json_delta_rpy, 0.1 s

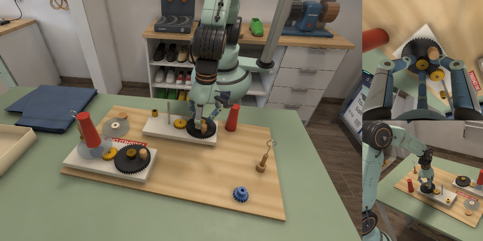R 427 3 896, 1 0 -100, 47 -88 0, 34, tips 0 -25 147, 22 13 146, -22 12 146. Base. Camera 924 84 1318, -73 -22 -65, -30 95 1

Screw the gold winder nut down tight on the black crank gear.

{"arm": {"rotation": {"roll": -0.2, "pitch": 0.1, "yaw": 12.6}}}
